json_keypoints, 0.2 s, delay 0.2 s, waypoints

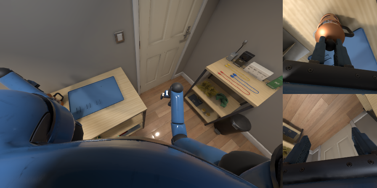R 516 -140 945, 20 4 -98, -9 100 2, 94. L 308 800 1055, 0 0 -100, 99 -13 0, 23. Base. Camera 96 11 1659, 51 9 -86, 18 -98 0
{"right": {"points": [492.1, -144.4, 1062.2, 521.2, -196.6, 943.5, 511.3, -83.1, 945.9]}, "left": {"points": [307.5, 799.6, 1175.4, 329.2, 796.9, 1055.5, 286.3, 802.6, 1055.4]}, "base": [0.0, 0.0, 0.000]}

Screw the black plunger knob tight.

{"right": {"points": [493.1, -143.4, 1061.4, 521.1, -196.0, 942.6, 512.9, -82.3, 945.1]}, "left": {"points": [307.6, 800.1, 1170.2, 335.1, 796.1, 1050.2, 280.3, 803.2, 1050.1]}, "base": [-0.1, -0.1, 0.000]}
